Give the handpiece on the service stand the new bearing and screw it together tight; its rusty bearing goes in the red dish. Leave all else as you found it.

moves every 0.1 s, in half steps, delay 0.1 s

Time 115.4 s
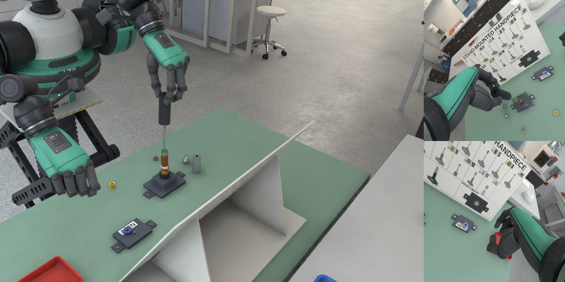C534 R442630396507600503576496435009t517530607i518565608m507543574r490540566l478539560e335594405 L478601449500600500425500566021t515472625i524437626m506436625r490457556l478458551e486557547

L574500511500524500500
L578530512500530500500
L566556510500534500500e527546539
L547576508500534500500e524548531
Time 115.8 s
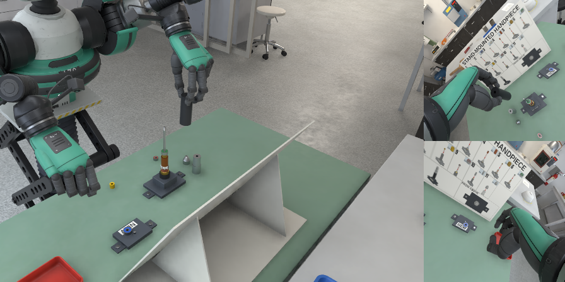C534 R442630396507600503576496435009t517530607i518565608m507543574r490540566l478539560e335594405 L493606451500600500440499580021t515472625i524437626m506436625r490457556l478458551e492565555

L537586505498534498500e522550530
L533594504498534498500e519550524
L533598506500532500500
L533598506500532500500
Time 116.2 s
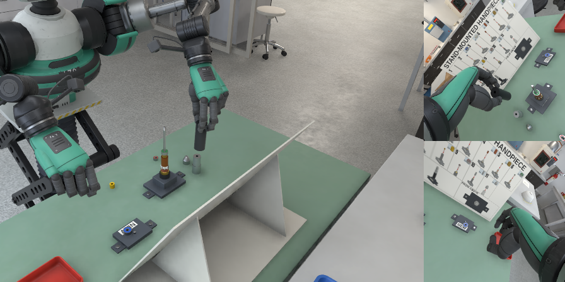C534 R442630396507600503576496435009t517530607i518565608m507543574r490540566l478539560e335594405 L500626451500600500462500593021t515472625i524437626m506436625r490457556l478458551e496576559

L531596506498532500500
L525580505498528498500
L519562504500520498500e504526501
L510544503500512500500
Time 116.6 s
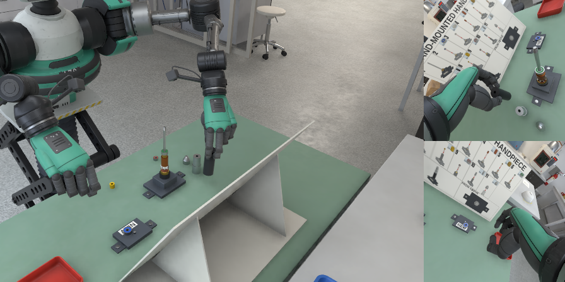C534 R442630396507600503576496435009t517530607i518565608m507543574r490540566l478539560e335594405 L506643452500600500480500598021t515472625i524437626m506436625r490457556l478458551e498585560

L504530501
L500524500
L500520500t500490497i499506498m500504498
L500512500500498500500t500497499i500502499m500502499
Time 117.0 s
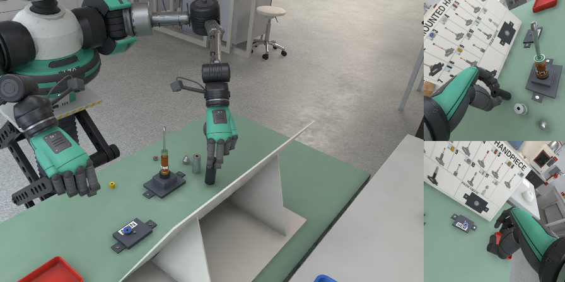C534 R442630396507600503576496435009t517530607i518565608m507543574r490540566l478539560e335594405 L507650452500600500484500599021t515472625i524437626m506435625r490457556l478458551e499588560

Lt500501500i500499500m500499500
L498500500500498500500t500501500i500498500m500498500
Lt500501500i500498500m500498500
Lt500502500i500498500m500497500
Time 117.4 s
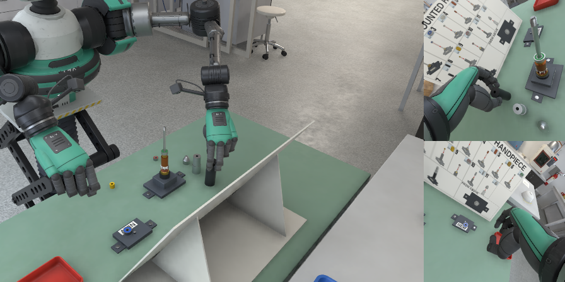C534 R442630396507600503576496435009t517530607i518565608m507543574r490540566l478539560e335594405 L506650452500600500482500598025t515474625i524435626m506434625r490457556l478458551e499588560

Lt500505500i500494500m500495500r500501501l500501501
Lt500505500i500493500m500495500r500502504l501502503
Ll501502505
Lr500502504l500501503
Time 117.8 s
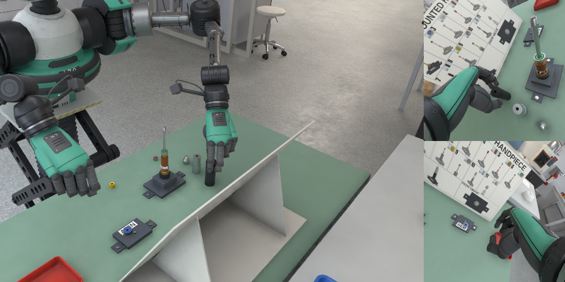C534 R442630396507600503576496435009t517530607i518565608m507543574r490540566l478539560e335594405 L507650452500600500482500598036t515479625i524428626m506428625r490459560l479461554e499588560

Li499500500r500501505l500500502
R500500502t500498500i500502500 L500496500l500500502
R507502511502500500500 L500484500r500499503
R517504526502500498500t500498500 L502468504r500500502l500500502
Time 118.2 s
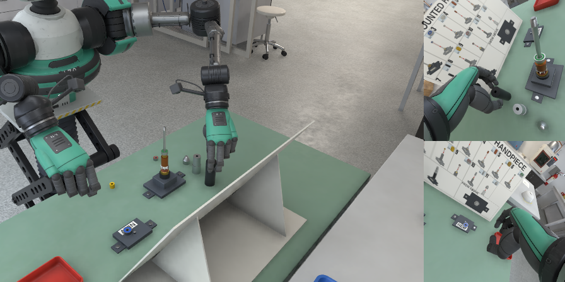C534 R442630396507600503576496435011t517529607i518566608m507543574r490540566l478539560e335594405 L507650452500600500482500598037t515479625i523428626m506428625r490460564l478461557e499588560

R530510549504500498500 L510454517500504500500
R543514569505500495500 L523448535500508500500r500500501l501500502
R551516582505500495500 L540450560500512500500
R553518586505500495500 L550454576500516500500e492496563
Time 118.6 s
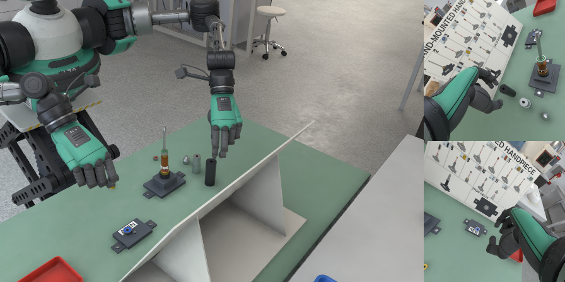C534 R450632407510599506576496435012t517527607i518567608m507543574r490540566l478539560e341595404 L510640457500600500486500599037t515479625i523428626m506428625r490460566l479461559e499587564

R553518586505500495500 L555456584500520500500
R553518586505500495500 L555454584500520500500
R553518584507500495500 L555456582500520500500
R553516584507500493500 L552458576500518500500
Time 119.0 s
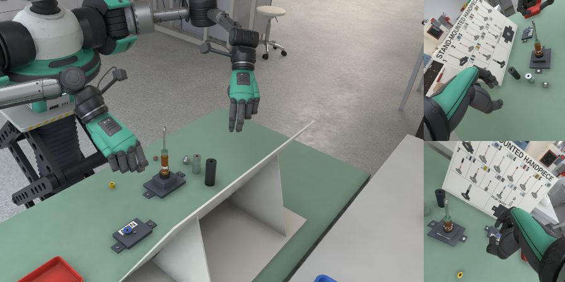C534 R462636426513599510576497435012t517527607i518567608m507543574r490540566l478539560e356596403 L522630475500600499500501600037t515479625i523428626m506428625r490460566l479461559e497587577

R553516584505500495500 L537468558502514500500
R552514580503500496500 L523480537502508500500
R544514563 L512490519
R534514544
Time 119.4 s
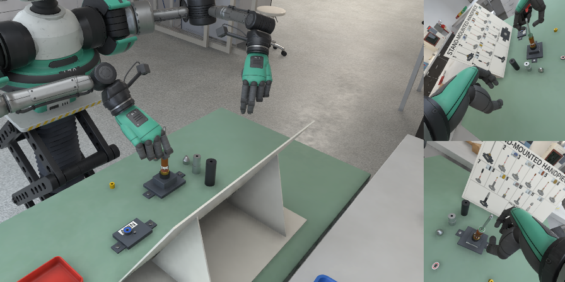C534 R474640443516598514576497435012t517527607i518567608m507543574r490540566l478539560e373599405 L529625486500600500509500600037t515479625i523428626m506428625r490460566l479461559e495588582

R519518522
R505522507
R498516500
hold
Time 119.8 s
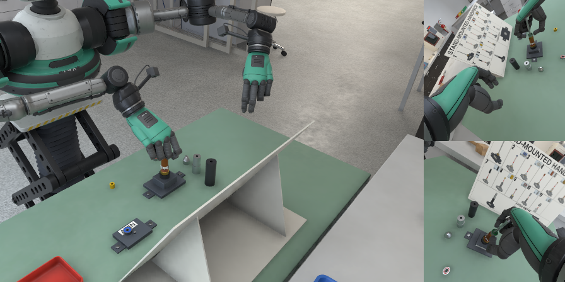C534 R477644447517598514576497435012t517527607i518567608m507543574r490540566l478539560e380601408 L529625486500600500509500600037t515479625i523428626m506428625r490460566l479461559e495588583

L500500500500502500500
hold
hold
R500500500500498500500t500503500i500497500
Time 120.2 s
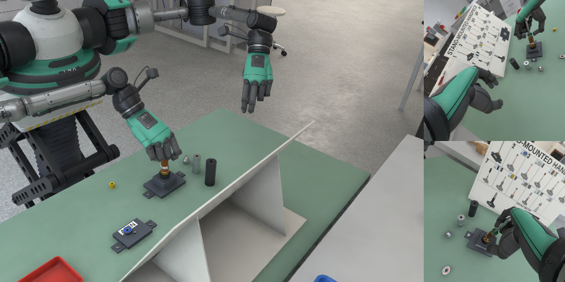C534 R477644447517598514576496435012t517527607i518567608m507543574r490540566l478539560e380601408 L530625486500600500510500599037t515479625i523428626m506428625r490460566l479461559e495588582

R502500500t500505500i500495500
R502500500500498500500i500495500
Rt500499500i500495500
R500498500t500498500i500495500
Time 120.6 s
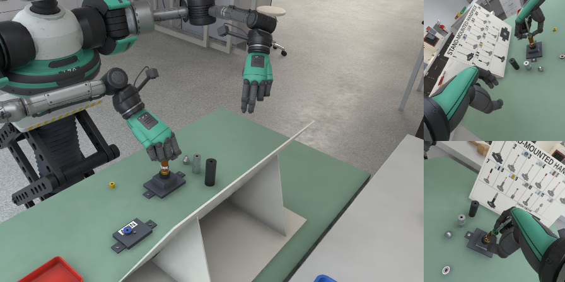C534 R478644447517598514577496436007t517530607i518562608m507543574r490540566l478539560e380601408 L529625486500600500510500599037t515479625i523428626m506428625r490460566l479461559e495588582

Ri500495500
Rt500500499i500499499
Rt501508497i501494496m500500498r500500499l501500499
Rt502515493i503488492m500500497r500500497l501500497
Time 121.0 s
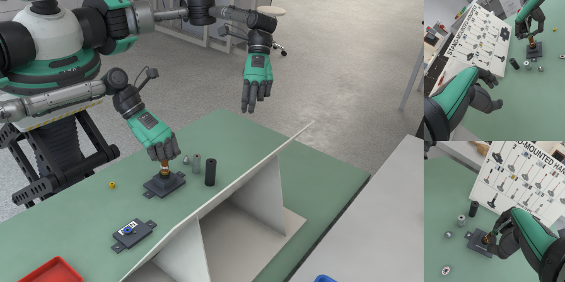C534 R478644447517598514577496436007t517529606i518559608m507543574r490540566l478539559e380601408 L530625486500600500510500599037t515479625i523428626m506428625r490460566l479461559e495588582

Rt502518491i503484490m500500497
Rm500500497r500500497l501500497
Rt502517492i500483490m500500497r500500497l501500497
Rt503517492m500500497
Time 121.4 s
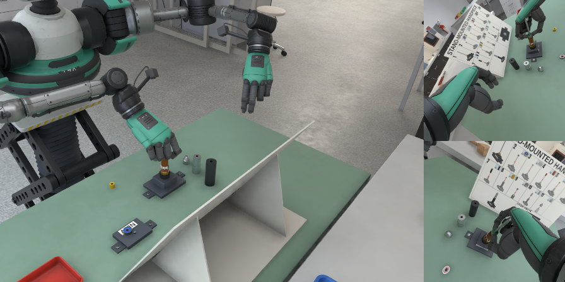C534 R477644447517598514577496436003t517533606i520558607m507543570r490540562l479539555e380601408 L529625486500600500510500599037t515479625i523428626m506428625r490460566l479461559e495588582

R502494500t503517491m500500497r500500497l500500498
R502488500500502500500m500500497l500500498
R502484500t503517490m500500497r500501497l500501498
R502480500
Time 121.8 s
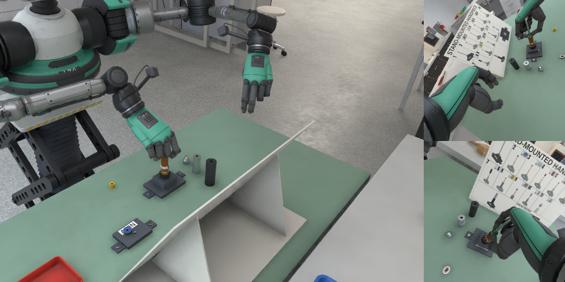C534 R478643447516598514576497435003t517533607i519558609m507543566r491540558l479539553e380601408 L530625486500600500510500599037t515479625i523428626m506428625r490460566l479461559e495588582

R502470500i503482487m500501498l500501499
R500460500m500501498r499501499l500501499
R500450500
R500436500
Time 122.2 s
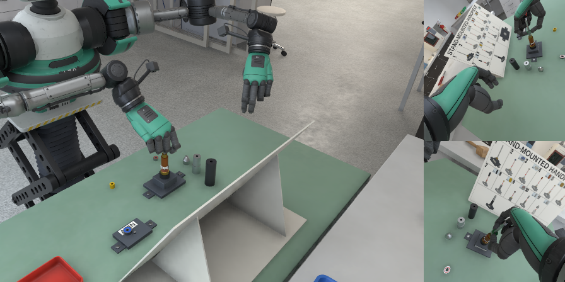C534 R478639447516598514576497435003t517532607i519558609m507544564r490541557l479541552e380599408 L530625486500600500510500599037t515479625i523428626m506428625r490460566l479461559e495588582

R500436500m500501499r500501499l500501499
R500444500
R500458500
R500470500
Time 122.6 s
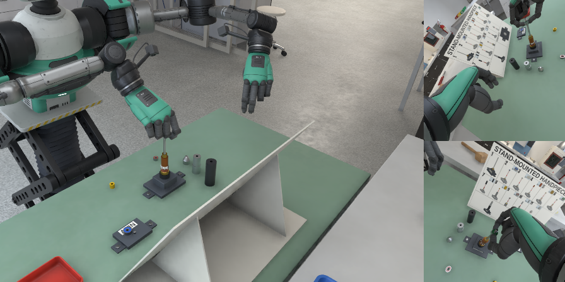C534 R477628447517598514576497435004t517532607i519558609m507545563r490542556l478542551e381595408 L530625486500600500510500600037t515479625i523428626m506428625r490460566l479461559e495588582

R500480500
hold
hold
hold
R500490500
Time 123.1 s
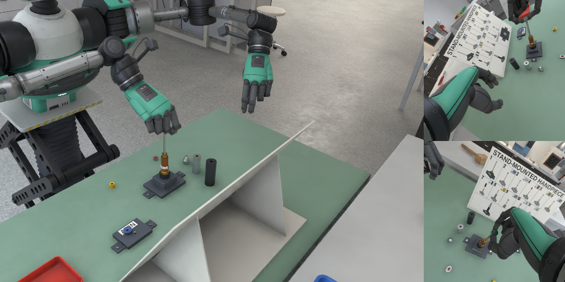C534 R478626447517598514576496435004t517532607i519558609m507545563r490542556l478542551e381593408 L530625486500600500510500599037t515479625i523428626m506428625r490460566l479461559e495588582

R500486500
R498484500
R498484500
R498484500
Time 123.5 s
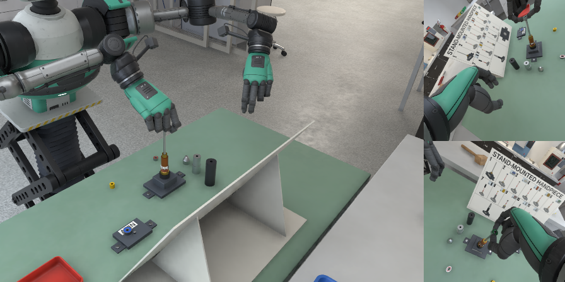C534 R478624447517598514576496435004t517532607i519558609m507545563r490542556l478542551e381593408 L530625486500600500510500599037t515479625i523428626m506428625r490460566l479461559e495588582

R498486500
R498492502i503483489r500501500
R500494502
R500504500
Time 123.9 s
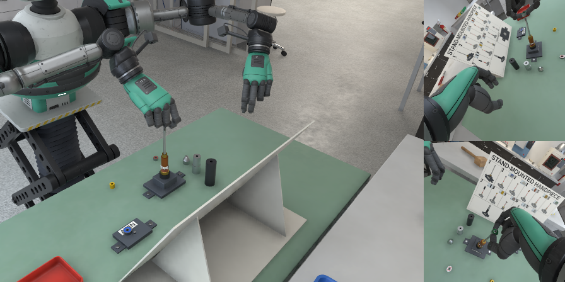C534 R478622447517598514576496435004t518533607i519558608m507545563r490543556l478542551e381591408 L530625486500600500510500600037t515479625i523428626m506428625r490460566l479461559e495588582

R500506500
hold
hold
R493488507t502514492i503486491
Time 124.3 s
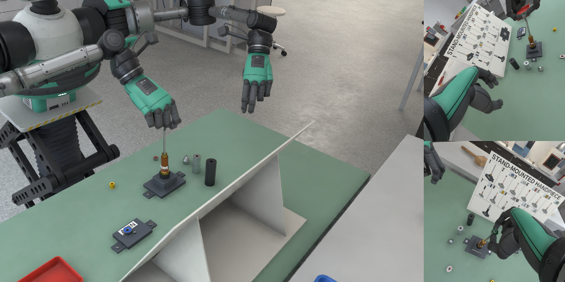C534 R478622447517598514576496435004t518533607i519558608m507545563r490543556l478542551e381592408 L530625486500600500510500599037t515479625i523428626m506428625r490460566l479461559e495588582

R482478516t502511494i502488493
R461476539498502502500t501510495i502489494
R441486558497502504500t500508495i502490494e500478502
R441520560495500505500t500507496i502491495e502488502
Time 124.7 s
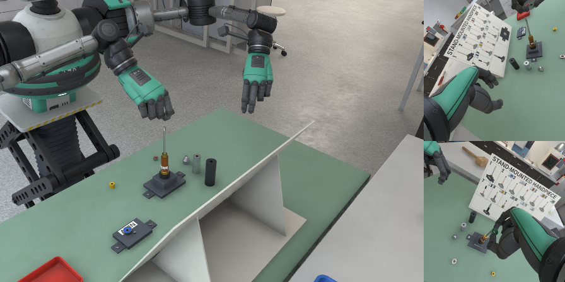C534 R472619453516598514576497435004t519532607i518558609m507545563r490543556l478542551e381590408 L530625486500600500510500599037t515479625i523428626m506428625r490460566l479461559e495588582

R450560549495500505500
R468590532495500505500t500506497i502492496
R482602518497500504500
R489606511497500504500t499505497
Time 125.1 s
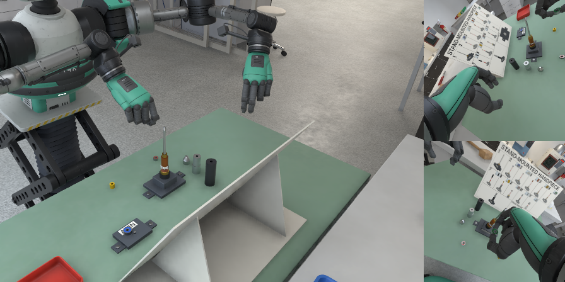C534 R463633462513599509576496435004t519533607i519559609m507545563r490543556l478542551e382591409 L530625486500600500510500599037t515479625i523428626m506428625r490460566l479461559e495588582

R489606511497500504500
R489604511496500502500
R489600509496500502500
R493580507496500502500
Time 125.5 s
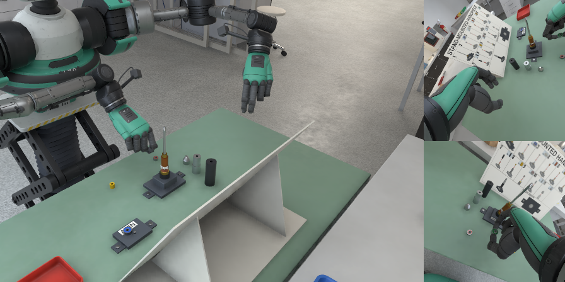C534 R460658465510599507576497435004t518533607i519559609m507545563r490543556l478542551e385603410 L530625486500600500510500599037t515479625i523428626m506428625r490460566l479461559e495588582

R497556504
R498538502
R498528500t500503498i500494497
R498516500500498500500t500501499i500498499
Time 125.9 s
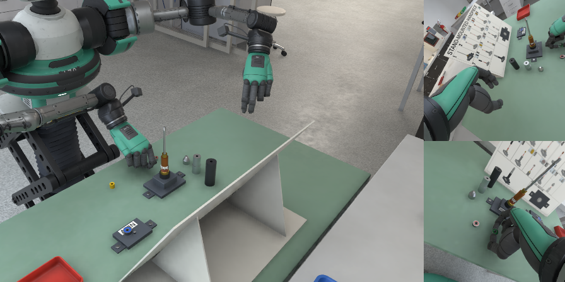C534 R460668465510599506576497435005t518533607i519559609m507545563r490543556l478542551e386608411 L530625486500600500510500600037t515479625i523428626m506428625r490460566l479461559e495588582

Rt500499500i501500500
R500500500500498500500t500498500i501501500
Rt500498500i500501500
Rt500497500i500502500
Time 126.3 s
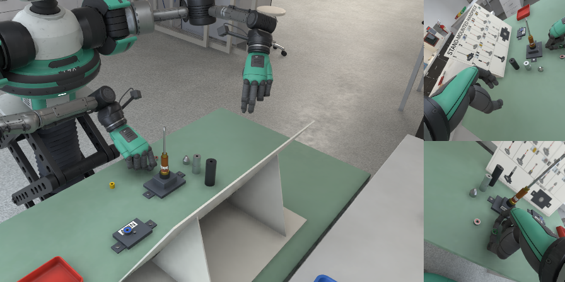C534 R460669465510599506577496436007t518531607i519560609m507545563r490543556l478542551e386608411 L530625486500600500510500600037t515479625i523428626m506428625r490460566l479461559e495588582

Rt500494500i499507500m500499502r500499501l500499501
Rt499494500i498508499m500499505r500498504
Rt499494500i498507498m500500506l500499504
R500498500t500502501i499499499m500499509r500499509l501498508
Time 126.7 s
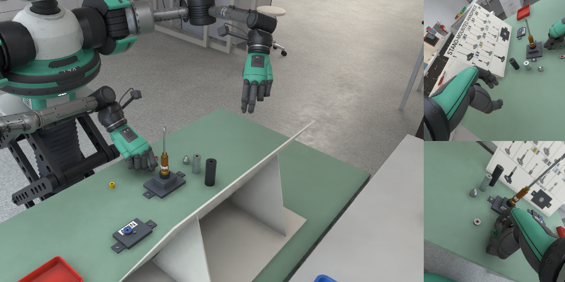C534 R460669465509599506577496436017t517525606i518568608m507544567r490541559l478541552e386608411 L530625486500600500510500600037t515479625i523428626m506428625r490460566l479461559e495588582

R500484500t500502500i500496499r500499506
R500466498t500505499i501493499m500500502r500500502l501500502
R501438494t500506498i501493498m500500497r500500497l501500497
R505414491502500498500l501500497
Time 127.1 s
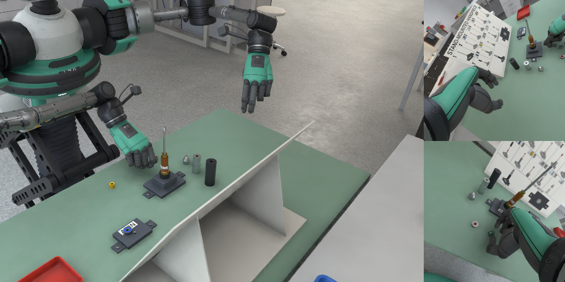C534 R460664465510599506577496436010t517528606i518563607m507544572r490540564l479539558e385606410 L530625486500600500510500599037t515479625i523428626m506428625r490460566l479461559e495588582

R506398487504500498500t500499501i499503501m500500503r500500503l500500502
R506394487504500498500t500498501m500500502r500501503
R506392487504500498500t500498501m500500502r500500502
R506394485504500498500i500501501m499500501r500500501l500500501
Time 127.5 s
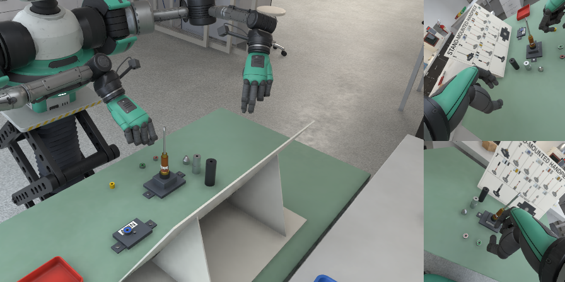C534 R461642462512599508577496436009t517529606i518564607m507543573r490541565l479539559e382597408 L530625486500600500510500599037t515479625i523428626m506428625r490460566l479461559e495588582

R509396479504500498500
R516404470504500498500m500500501
R526434448504500498500
R536476429504500498500
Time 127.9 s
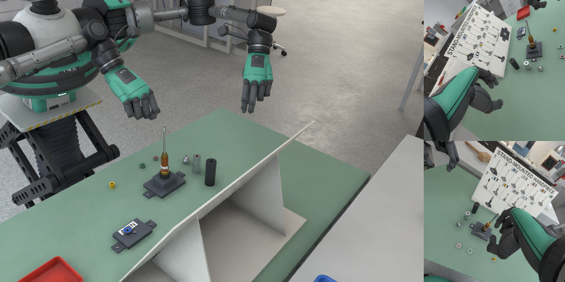C534 R464621457514598511576496436010t517529606i518565608m506543574r490540566l479539559e379588408 L530625486500600500510500599037t515479625i523428626m506428625r490460566l479461559e495588582

R534530431505500495500
R526574446
R520598465503502496500
R522596483
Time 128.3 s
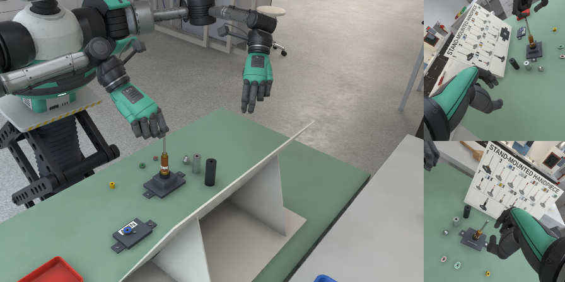C534 R471632443516598514576497435010t517529606i518565608m506543574r490540566l479539559e373595405 L530625486500600500510500599037t515479625i523428626m506428625r490460566l479461559e495588582

R528568513502500498500
R532538534
R524524529
R510524515
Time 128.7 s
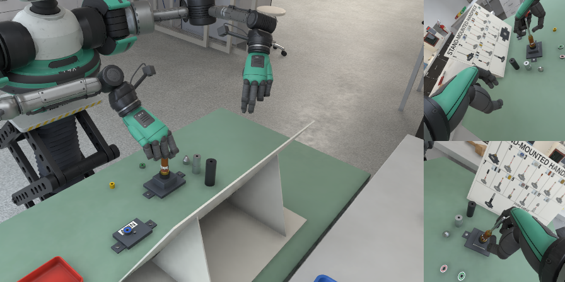C534 R477643447517597515576497435010t517529606i518565608m506543574r490540566l479539559e379600407 L530625486500600500510500600037t515479625i523428626m506428625r490460566l479461559e495588582

R500516504
hold
hold
hold
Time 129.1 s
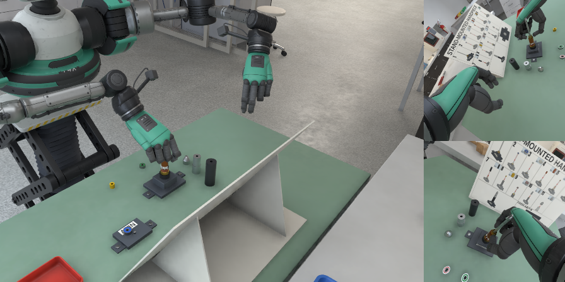C534 R477645447517597515576497435010t517529606i518565608m506543574r490540566l479539559e380601407 L529625486500600500510500599037t515479625i523428626m506428625r490460566l479461559e495588582

hold
hold
R502498500t500505500i500495500
R502498500500498500500
Ri501495500
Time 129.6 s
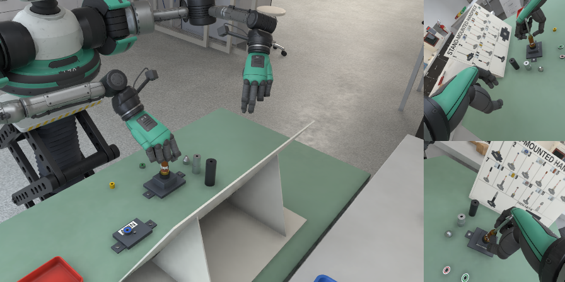C534 R478645447517597515576497435006t517532606i518562608m506543574r490540566l479539559e380601407 L530625486500600500510500599037t515479625i523428626m506428625r490460566l479461559e495588582

Rt500497500i501495500
Ri501495500
Ri500497500
Rt500502499i500499498
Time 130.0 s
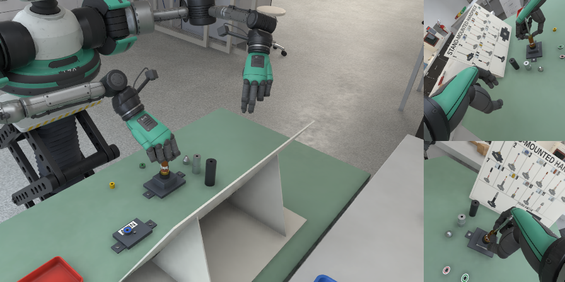C534 R478645447517597515577497436005t517531606i519557608m506543574r490540566l479539559e379601407 L530625486500600500510500599037t515479625i523428626m506428625r490460566l479461559e495588582

R500498500t500505498i500497497m500500497r500500497l500500498
R500488500t501505498l501500497
R500474500500502500500m500500497r500500497
R500452502t500502499i501496498m500500497r500500497l501500498
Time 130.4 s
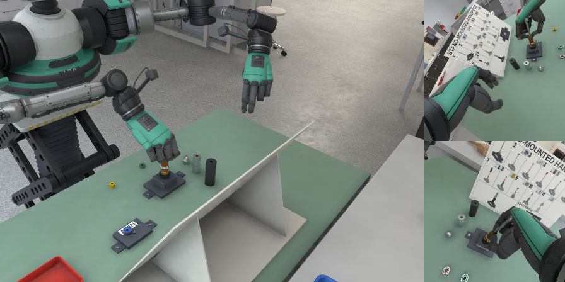C534 R478643447517597515577497436002t518533606i519557607m507543571r491540563l479539557e380600407 L530625486500600500510500599037t515479625i523428626m506428625r490460566l479461559e495588582

R500434502t500503499m500500497l500500498
R500422500i501495498m500500497r499500497l500500498
R500422500m500500497r499500497l500500498
R500436500m500500497l500501498
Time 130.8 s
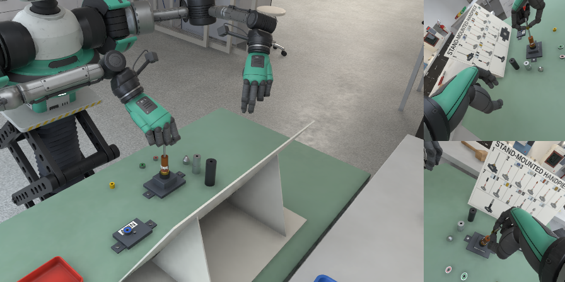C534 R478632447517597515576497435002t518534606i519557608m507543568r490540561l479539555e380595408 L530625486500600500510500599037t515479625i523428626m506428625r490460566l479461559e495588582

R500454500m500500497r500501497l500501498
R498476500
R500490502m500501498l500501498
hold
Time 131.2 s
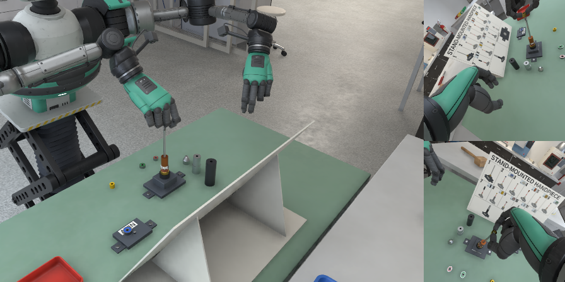C534 R477621447517597515576497435002t518534606i519557608m507543564r490541557l478540552e381591408 L530625486500600500510500600037t515479625i523428626m506428625r490460566l479461559e495588582

R500500500t499503498m500501499r500501499l500501499
R498498498
R496488497
R489478491r500502499
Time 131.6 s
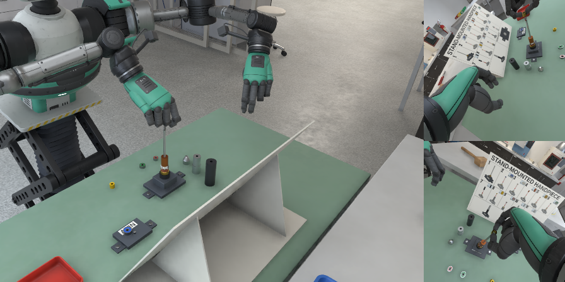C534 R477621447517597515576497435002t518534606i519557608m507545563r490542556l478542551e381591408 L530625486500600500510500599037t515479625i523428626m506428625r490460566l479461559e495588582

R466490472
R444512455
R444546455
R455576463
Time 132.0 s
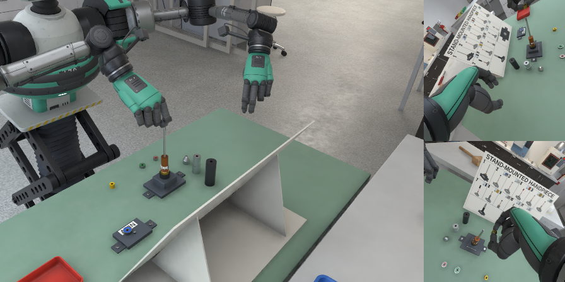C534 R471620442517597515576497435002t518534606i519557608m507545563r490543555l478542551e373591405 L530625486500600500510500600037t515479625i523428626m506428625r490460566l479461559e495588582

R469594474
R475598481
R478598483
R478598483e468530500
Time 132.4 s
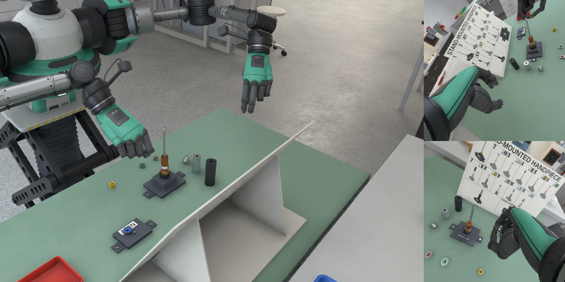C534 R463641435517597515576497435002t518534606i519557608m507545563r490543555l478542551e359602403 L530625486500600500510500600037t515479625i523428626m506428625r490460566l479461559e495588582

R478596483
R480590484
R485572490
R491550495
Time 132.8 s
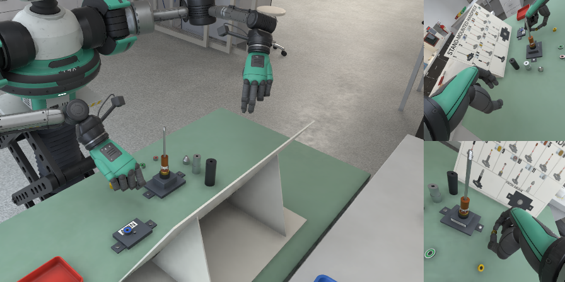C534 R459659432517597515576497435002t518534606i519557608m507545563r490543555l478542551e354607403 L530625486500600500510500600037t515479625i523428626m506428625r490460566l479461559e495588582

R496534497
R498526498t500502499i501496498
R500514500t500501499i500499499
R500504502500498500500t500499500i500501500
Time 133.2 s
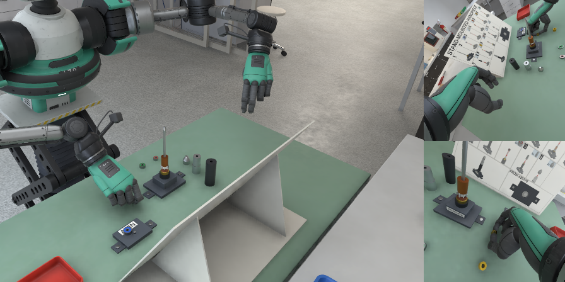C534 R457668431517597515576497435002t518534606i519557608m507545563r490543555l478542551e353610404 L530625486500600500510500600037t515479625i523428626m506428625r490460566l479461559e495588582

R500500500t500498500i500501500
Rt500497500i500502500
Rt500497500i500502500
Rt500496500i499506500m500500502r500499501l500499501
